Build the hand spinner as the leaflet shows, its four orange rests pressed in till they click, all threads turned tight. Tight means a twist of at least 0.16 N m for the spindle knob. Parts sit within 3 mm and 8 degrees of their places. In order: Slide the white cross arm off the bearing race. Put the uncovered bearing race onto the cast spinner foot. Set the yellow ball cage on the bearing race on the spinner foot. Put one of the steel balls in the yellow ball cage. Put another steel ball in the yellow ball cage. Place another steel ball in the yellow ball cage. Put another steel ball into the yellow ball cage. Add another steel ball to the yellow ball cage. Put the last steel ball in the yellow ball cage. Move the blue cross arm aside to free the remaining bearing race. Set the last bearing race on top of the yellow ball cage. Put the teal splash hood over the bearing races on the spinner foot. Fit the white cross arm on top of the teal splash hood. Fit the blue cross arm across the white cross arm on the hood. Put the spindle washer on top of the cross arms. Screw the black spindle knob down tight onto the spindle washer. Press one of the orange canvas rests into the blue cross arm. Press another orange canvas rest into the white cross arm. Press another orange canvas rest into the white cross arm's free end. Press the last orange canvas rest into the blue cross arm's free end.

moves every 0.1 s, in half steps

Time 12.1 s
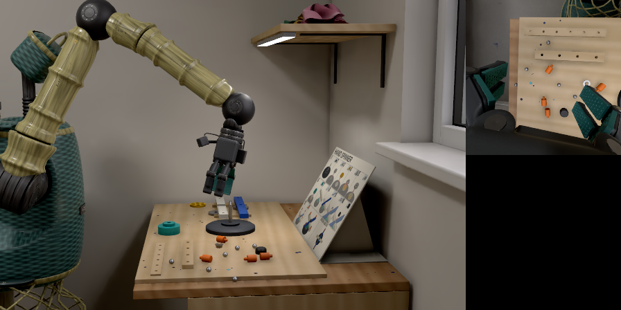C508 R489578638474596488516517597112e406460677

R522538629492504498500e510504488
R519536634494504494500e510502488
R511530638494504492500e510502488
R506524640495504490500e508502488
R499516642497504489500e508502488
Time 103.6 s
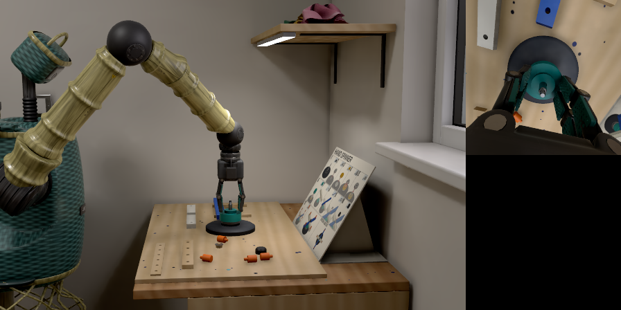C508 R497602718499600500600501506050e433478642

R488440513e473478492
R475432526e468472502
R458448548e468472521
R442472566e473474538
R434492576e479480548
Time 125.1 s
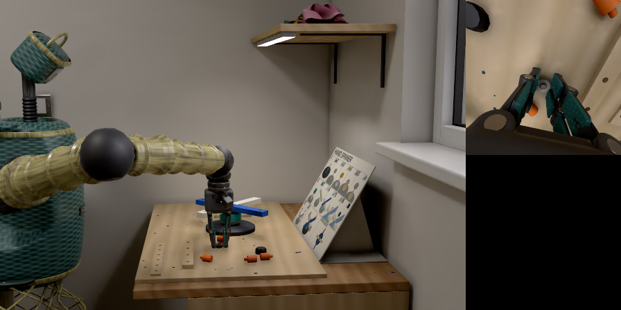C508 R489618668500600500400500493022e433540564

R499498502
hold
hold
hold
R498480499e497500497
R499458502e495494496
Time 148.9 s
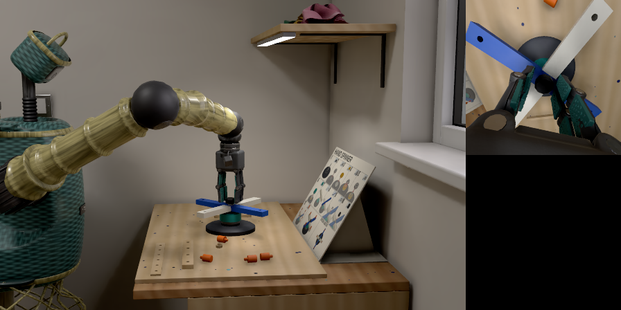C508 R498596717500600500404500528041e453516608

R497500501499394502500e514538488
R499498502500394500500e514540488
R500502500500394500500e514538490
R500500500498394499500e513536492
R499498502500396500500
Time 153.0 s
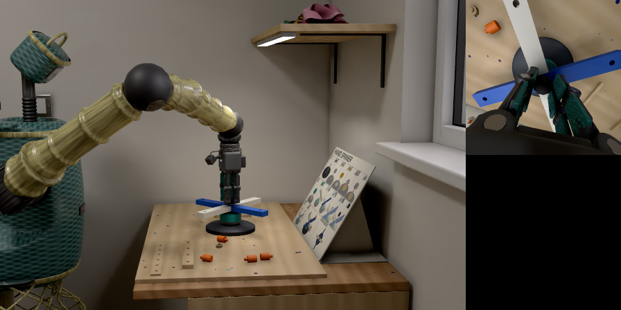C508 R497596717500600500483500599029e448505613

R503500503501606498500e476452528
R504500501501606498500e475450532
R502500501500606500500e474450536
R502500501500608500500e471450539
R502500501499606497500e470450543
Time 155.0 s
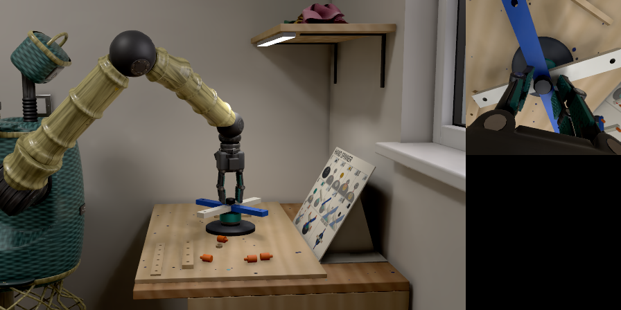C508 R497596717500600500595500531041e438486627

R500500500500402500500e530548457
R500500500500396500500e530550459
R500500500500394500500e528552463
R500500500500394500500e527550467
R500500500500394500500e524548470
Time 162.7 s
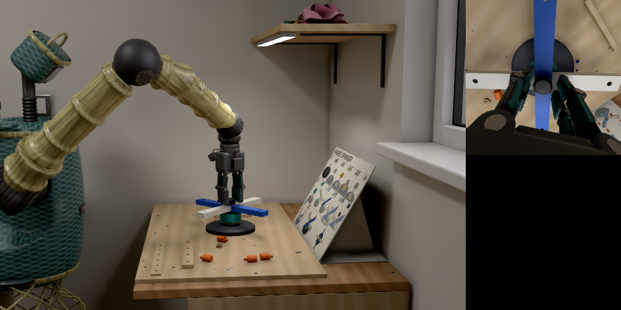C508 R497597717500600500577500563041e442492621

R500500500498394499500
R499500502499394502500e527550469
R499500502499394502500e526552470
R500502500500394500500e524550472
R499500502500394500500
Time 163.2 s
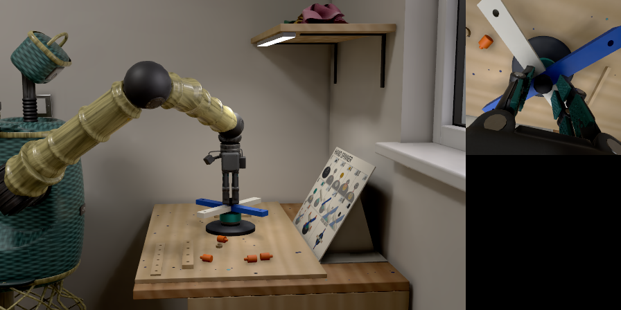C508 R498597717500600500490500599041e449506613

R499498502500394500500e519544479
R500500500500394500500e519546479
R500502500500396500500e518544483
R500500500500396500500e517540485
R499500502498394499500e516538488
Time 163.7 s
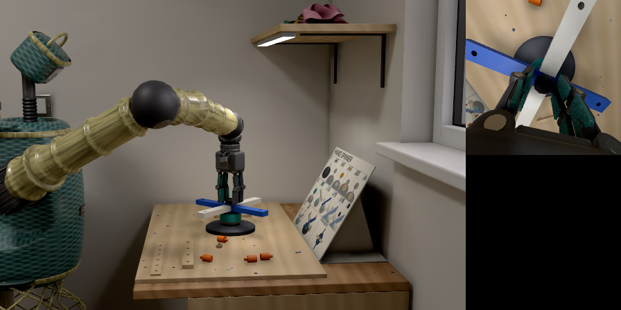C508 R498597717500600500416500555041e453517608

R500500500498394499500
R500500500500394500500e514538490
R499498502500394500500e514540488
R500502500500394500500
R500502500500394500500e511534493
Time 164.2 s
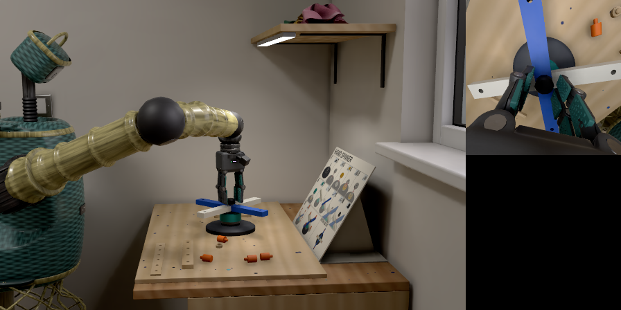C508 R498596717500600500408500460041e457526605

R497500501498394499500e513536493
R500500500498394499500
R500500500500394500500e509530497
R499498502500394500500e510534495
R500500500500396500500
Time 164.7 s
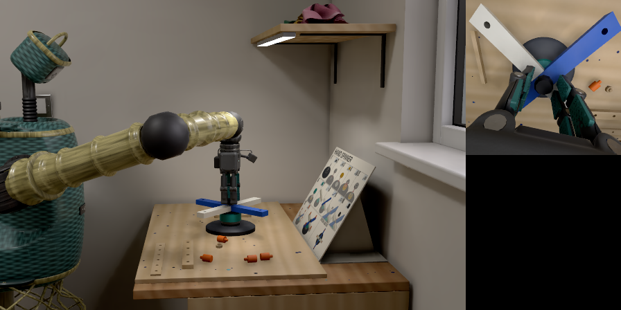C508 R498596717500600500493500400041e460535604

R499500502500410500500e507524498
R497500501498436499500
R500500500500464500500
R500500500500486500500
hold
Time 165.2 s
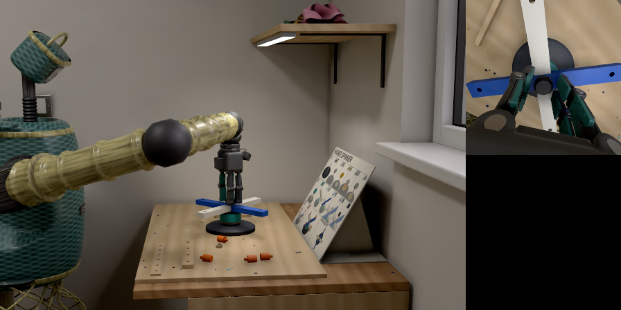C508 R498596717500600500543500410041e461538603

hold
R499500502500500500483
hold
hold
hold
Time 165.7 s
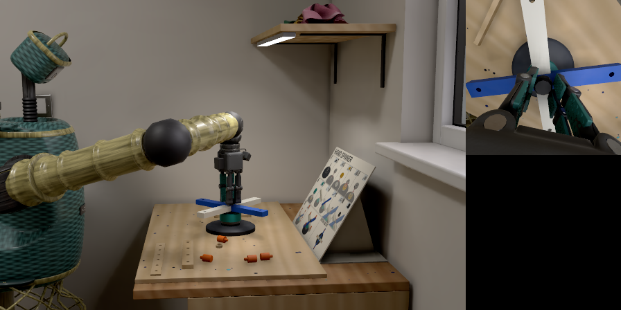C508 R498597717500600500543500410029e461538603

R499500502500504500500
R499500502500516500500
R499500502500534500500e500498500
R499500502500564500500
R499500502502592501500e493478502
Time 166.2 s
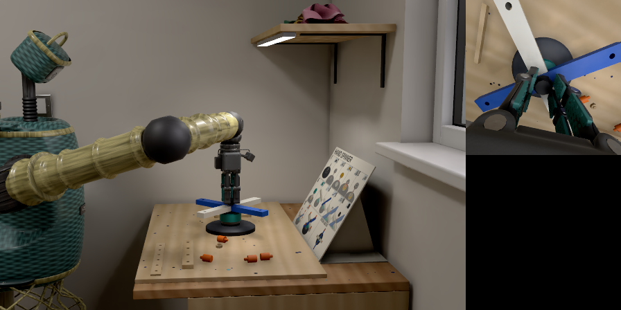C508 R498597717500600500517500402029e460537604

R499500502500604500500e493478502
R499500502500606500500
R499500502502606501500e491470503
R499500502501606498500e490470505
R499500504501606498500
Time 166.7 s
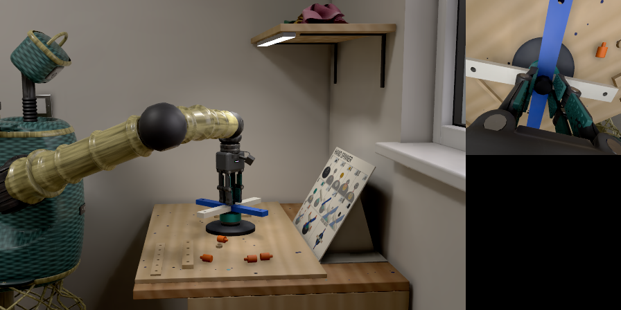C508 R498597717500600500422500438029e458529605

R499500504501606498500e489468507
R501500504503606499500
R501500504502606501500e487466508
R501500503500606500500e487466508
R501498503500608500500e488464513
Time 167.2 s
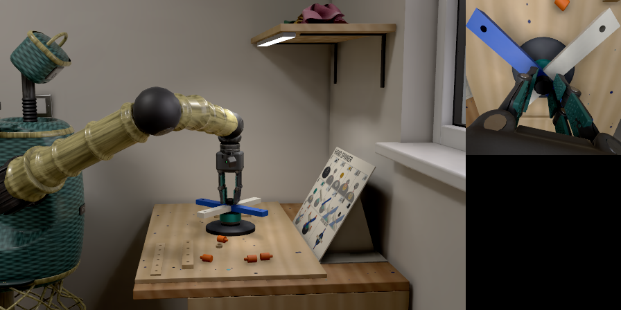C508 R497597717500600500402500522029e455520607

R501498503501608498500e485460514
R501498503501606498500
R501498503500606500500e484458518
R503498503500606500500
R503498503500606500500e481458521
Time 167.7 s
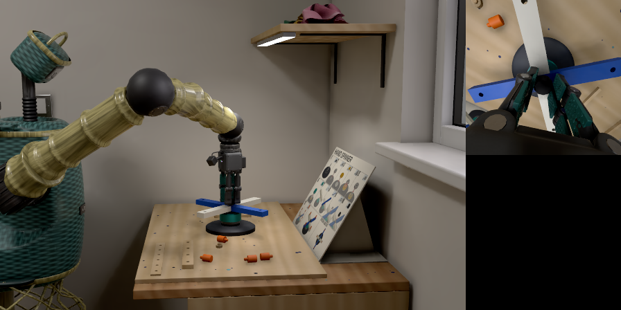C508 R497597717499600500474500597029e450509611

R503498503501606498500e480458523
R501498503501606498500e478456524
R502498501501608498500
R502498501501606498500e475450534
R502498501500606500500e477452535
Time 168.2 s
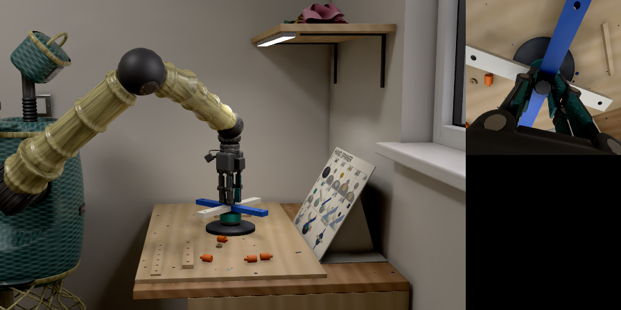C508 R497597717500600500566500575029e444496618

R502498501500606500500e473450540
R502498501501602498500e470450543
R502498501499578497500
R501498503498552499500e484476524
R501498503500528500500
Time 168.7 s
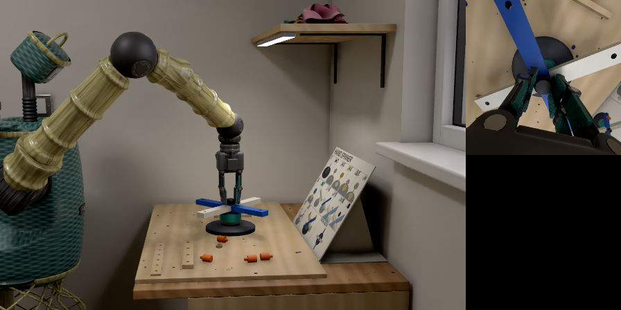C508 R497597717500600499598500517029e438486627

hold
hold
R502498501500500500512
hold
hold
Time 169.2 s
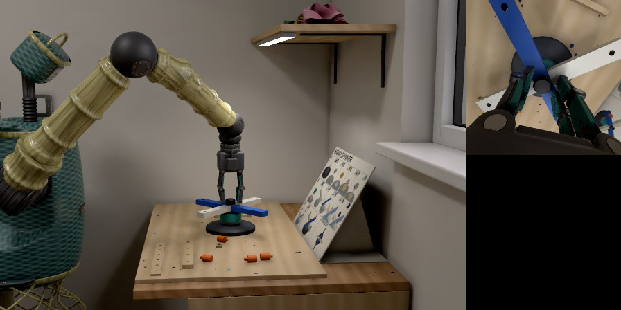C508 R498596717500600500599500513041e438486628

hold
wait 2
R498482499
R497466495500496500500
R491462481501486498500
R487472460500472500497e483502447
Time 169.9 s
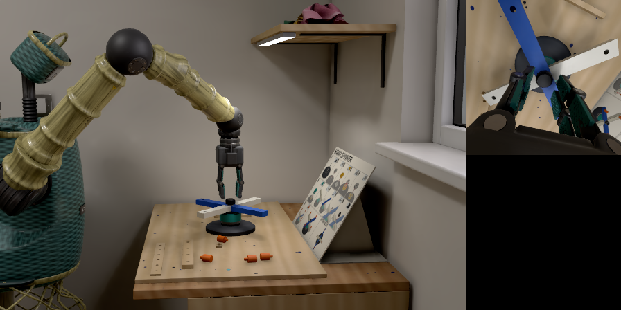C508 R497592716500600500599500516041e435484625

R483484440500458500500e486516424
R479496426500448500496e485526409
R475500419499442502500e479530405
R475502421497442501500e479534407
R476512423498444499500
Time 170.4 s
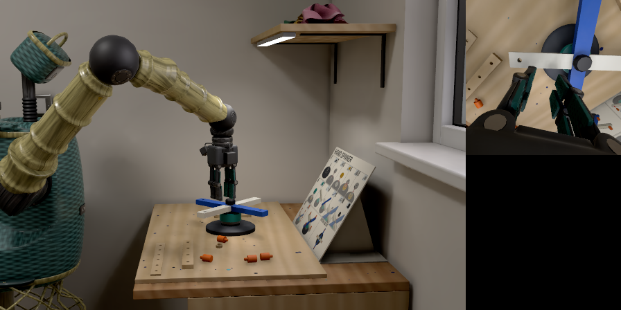C508 R491589696500600500579500561035e430491601

R479526428500446500500
R484546443499460502500e493540441
R491562463497474501500e509538465
R495568484497486501500e519530487
R497560495e521522500
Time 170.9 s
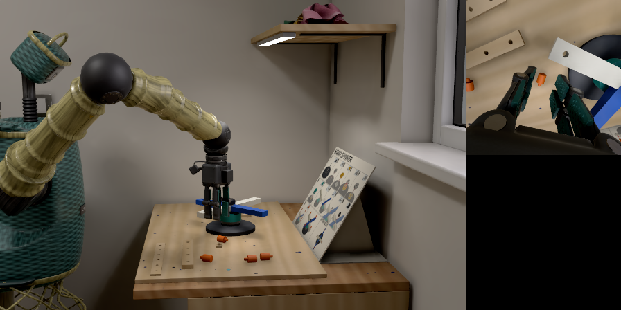C508 R487601683500600500556500583035e429501588

R498546499
R500530500500500500500
R499512502
hold
hold
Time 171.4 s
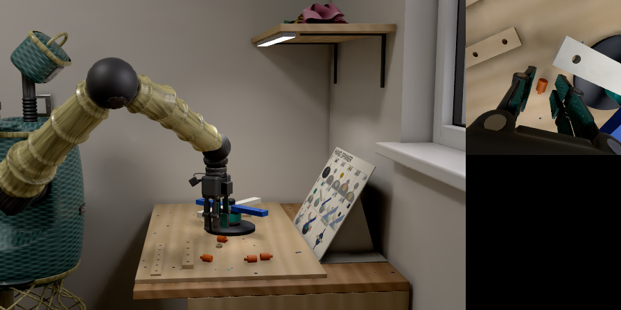C508 R487609683500600500555500583036e432503588

hold
R499512502
R499524502
R499532502
R499534502e514514502
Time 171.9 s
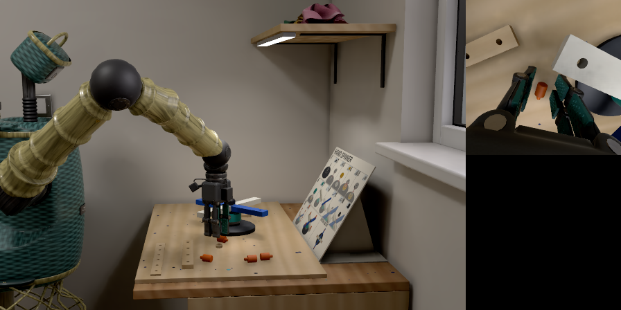C508 R487614683500600500555500583035e434504590

R500526500e512514502
R500518500e506508500
Re503504499
R499502502
hold
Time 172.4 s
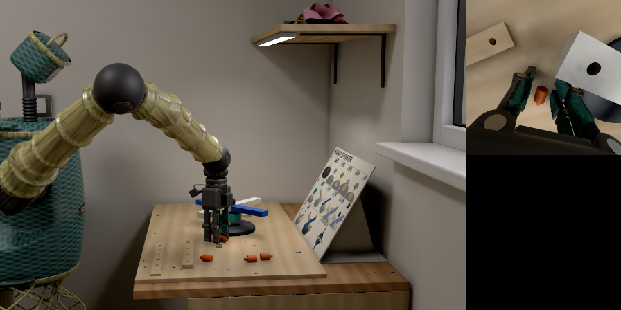C508 R487618683500600500555500583036e435506590

R500500500500500500475
hold
hold
hold
hold
hold
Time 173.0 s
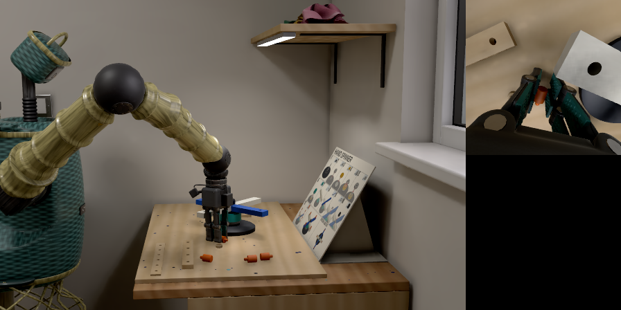C508 R487618683500600500555500583018e435506590

R499480502
R501460503
R505436504506506508500e482492484
R513424504512512516500e486506477
R525436508521520527500e501530471
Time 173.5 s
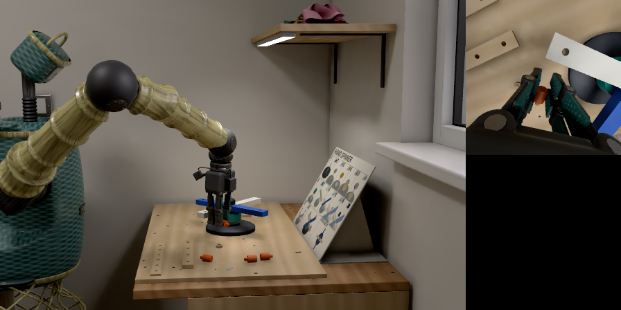C508 R488606684494600504559500581018e432504587

R532458512528526536500
R538474514535530541500
R539480515539532537500
R538482514542532534500
R537482516544530533500e513582458
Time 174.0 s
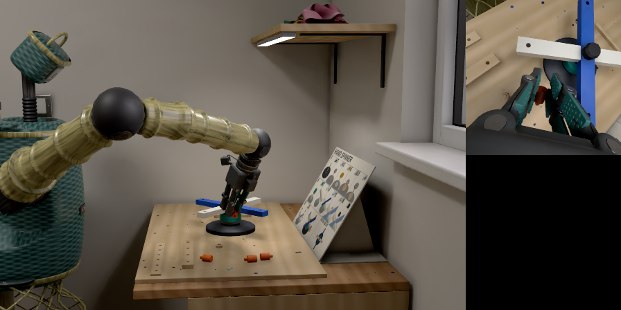C508 R499597688467584543580500560018e436519579

R538482514545530531500e509586457
R539482515545532529500
R539480515549532526500
R539480515550532522500
R539482515552532521500
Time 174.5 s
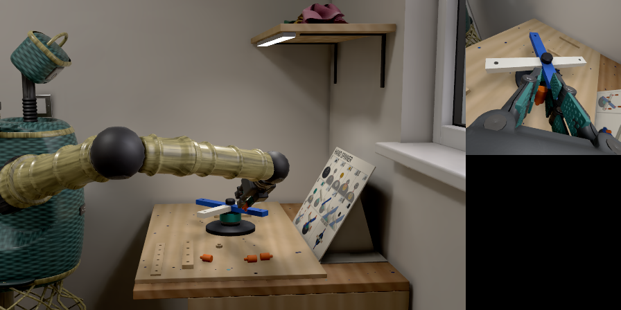C508 R509591692469549582593500536018e437540569

R541480515553532519500e492596460
R540480513552530514500
R538482512551530510500
R532488510544526507500
R525498508534522506500
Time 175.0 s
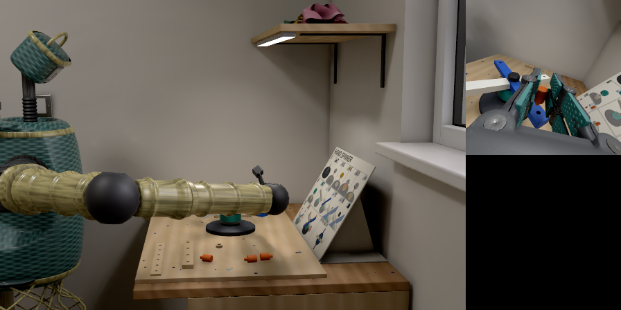C508 R519587694489507599599500511018e435562561

R515510505522514503500
R505518504
R501514503
R499506502
hold
hold
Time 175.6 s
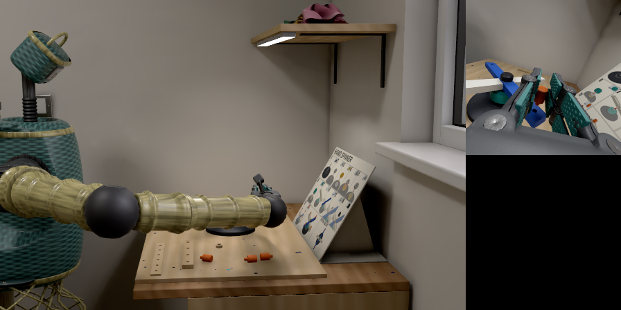C508 R520590695493500600600500507018e435570560

R496508499
R494514498
R496516499
R500512500
R503510505502500501500
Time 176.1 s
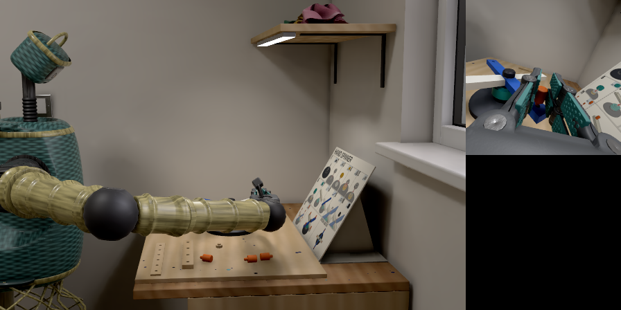C508 R520593694493500600600500507018e435571560

R504510508
R505512504503500505500
R504512501506500508500
R503514499508500509500e502526501
R503514499506500506500
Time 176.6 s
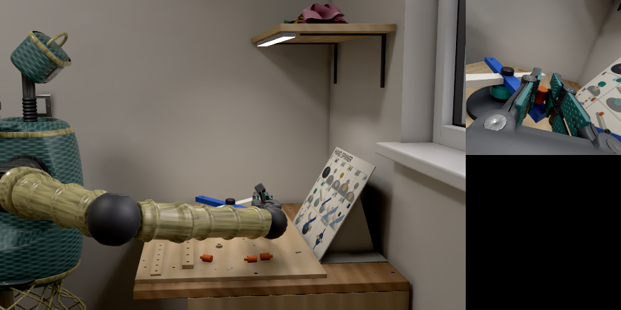C508 R521596695493496600600504507018e436575561

R503514499505500506500
R502516501503500505500
R501520503501500503500
R499522502
R500524500499500502500
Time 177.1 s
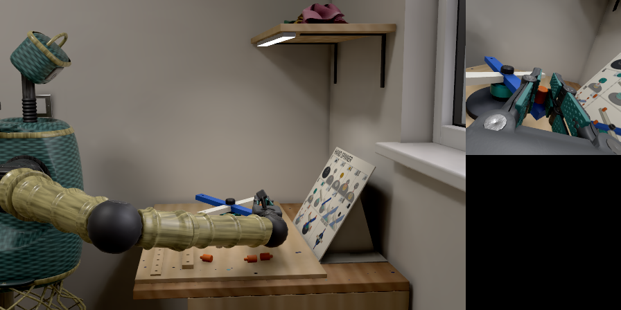C508 R521598695493491599599507507018e436578561

R500526500
hold
R499518502
hold
hold
R499508502494500498500
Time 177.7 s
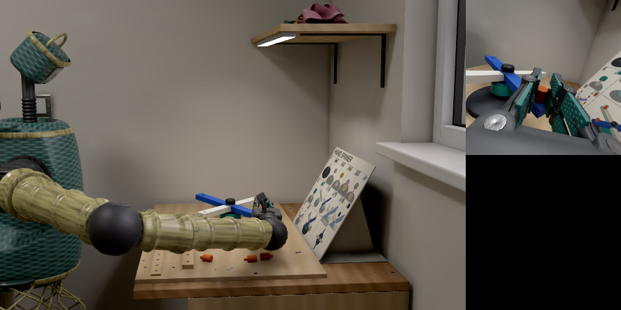C508 R521600694493490599599508507018e436579561

R499498502493500496500
R499492502492500493500
R497488503490500491500
R497486503491500489500
R497486503490500491516
